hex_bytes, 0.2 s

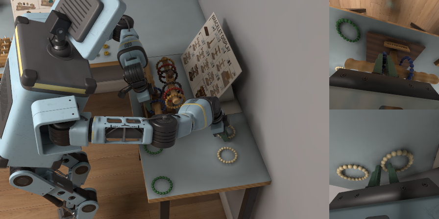R 280 1465 1186, 42 90 -4, 9 0 100, 20. L -50 1376 1277, 25 97 4, -19 1 98, 10. Base. Camera 1481, 1 74 67, 100 -1 0

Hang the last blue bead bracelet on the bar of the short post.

80080180F800800800D04800800800800800800FFF800800800
